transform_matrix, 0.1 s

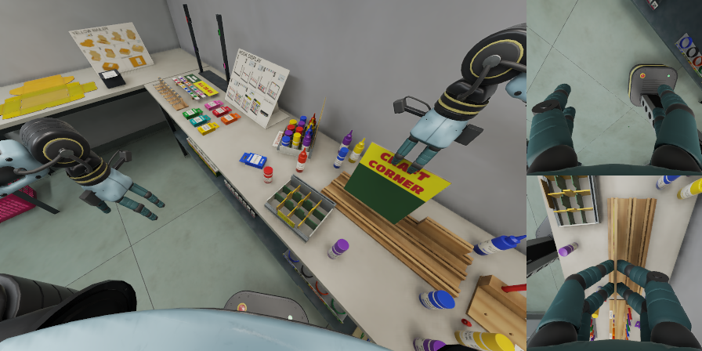R 458 -281 289, -1 -1 -100, 77 -64 0, 0, tips 19 -5 131, 19 9 131, -19 8 131, -19 -5 131. L 299 388 181, 0 0 -100, 0 -100 0, 112, tips 19 66 131, 19 -66 131, -19 -66 131, -19 66 131. Base. Camera 127 12 598, 62 9 -78, 15 -99 0
right matrix: 0.644 0.765 -0.009 0.458 0.765 -0.644 -0.006 -0.281 -0.010 -0.003 -1.000 0.289; gripper: 0.000; thumb: 0.019 -0.005 0.131; index: 0.019 0.009 0.131; middle: -0.019 0.008 0.131; ring: -0.019 -0.005 0.131
left matrix: 1.000 0.000 -0.002 0.299 0.000 -1.000 0.000 0.388 -0.002 0.000 -1.000 0.181; gripper: 0.112; thumb: 0.019 0.066 0.131; index: 0.019 -0.066 0.131; middle: -0.019 -0.066 0.131; ring: -0.019 0.066 0.131
base: 0.000 0.000 0.000

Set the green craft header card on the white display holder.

right matrix: 0.617 0.787 -0.003 0.482 0.787 -0.617 0.004 -0.208 0.001 -0.005 -1.000 0.288; gripper: 0.001; thumb: 0.019 0.007 0.125; index: 0.019 -0.010 0.121; middle: -0.019 -0.010 0.121; ring: -0.019 0.013 0.121
